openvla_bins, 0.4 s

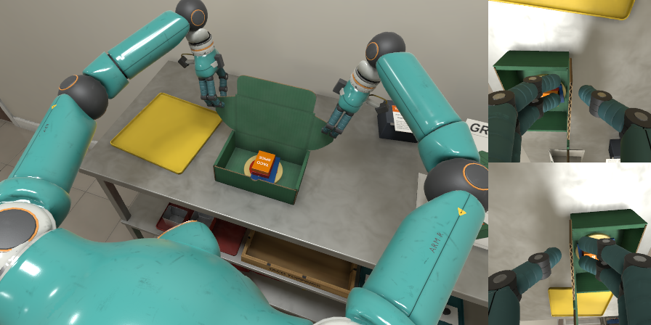R 223 -95 821, -23 53 81, -37 73 -58, 18, tips 0 -18 146, 12 17 147, -12 17 147. L -66 -178 887, 22 67 71, 38 -73 57, 18, tips 0 18 145, 12 -17 147, -12 -17 147. Base. Camera 1633, 0 -62 -79

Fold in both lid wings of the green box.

128 129 129 128 128 128 4 128 133 128 128 124 128 128 124 128 128 129 129 128 128 128 8 128 124 128 128 132 128 128 132 128 128 128 128
